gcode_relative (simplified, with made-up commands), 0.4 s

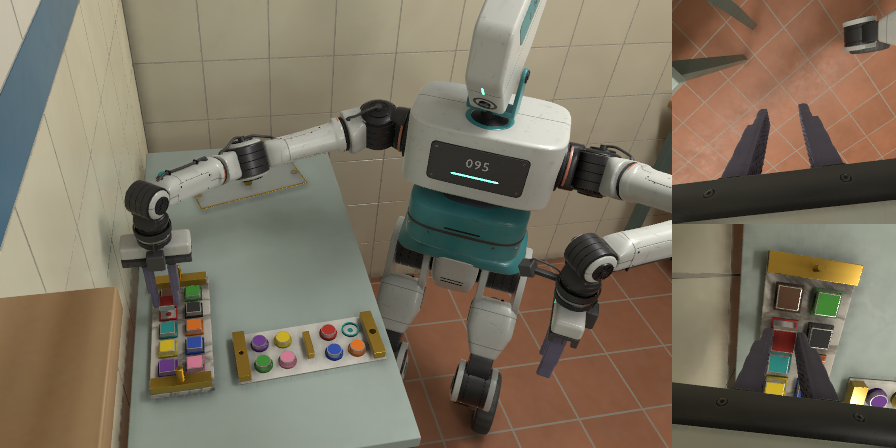R 528 -539 61, 0 0 -100, -50 87 0, 29. L 449 210 113, 0 0 -100, -100 3 0, 38. Base. Camera 1256 33 1014, -73 -22 -64, -32 94 5

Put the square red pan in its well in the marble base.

T1 G91 G1 X0.1 Y-0.1 Z-5.6 A0.0 B0.0 C0.0 S19.9
